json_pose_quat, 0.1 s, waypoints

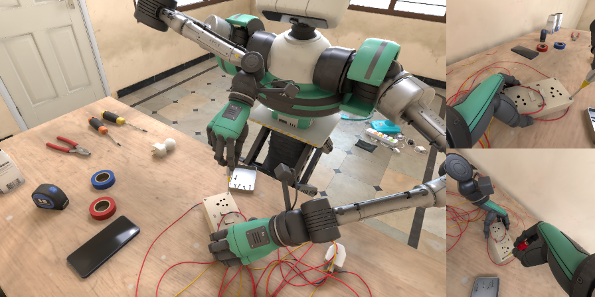R 421 31 149, 12 5 -99, 99 10 13, 0, tips 22 40 123, 25 57 126, 4 50 122, -10 41 57, -19 34 62. L 508 103 28, -27 -50 -83, -87 49 -1, 70, tips 15 -4 125, 22 -88 126, 4 -89 125, -12 -90 121, -28 -85 109. Camera 804 295 562, -62 -47 -63, -61 79 1
{"right": {"position": [0.421, 0.031, 0.149], "rotation": [0.029, 0.669, 0.740, 0.059], "gripper": 0.000, "thumb": [0.022, 0.040, 0.123], "index": [0.025, 0.057, 0.126], "middle": [0.004, 0.050, 0.122], "ring": [-0.010, 0.041, 0.057], "little": [-0.019, 0.034, 0.062]}, "left": {"position": [0.508, 0.103, 0.028], "rotation": [0.252, 0.479, -0.827, 0.154], "gripper": 0.070, "thumb": [0.015, -0.004, 0.125], "index": [0.022, -0.088, 0.126], "middle": [0.004, -0.089, 0.125], "ring": [-0.012, -0.090, 0.121], "little": [-0.028, -0.085, 0.109]}}

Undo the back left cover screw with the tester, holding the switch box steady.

{"right": {"position": [0.420, 0.030, 0.146], "rotation": [0.009, 0.441, 0.895, 0.065], "thumb": [0.018, 0.062, 0.112], "index": [0.021, 0.040, 0.119], "middle": [0.006, 0.043, 0.118], "little": [-0.018, 0.034, 0.062]}, "left": {"position": [0.509, 0.103, 0.027], "rotation": [0.257, 0.475, -0.828, 0.150], "gripper": 0.055, "thumb": [0.017, -0.040, 0.120], "index": [0.021, -0.069, 0.125], "middle": [0.004, -0.077, 0.124], "ring": [-0.012, -0.086, 0.122], "little": [-0.027, -0.085, 0.109]}}
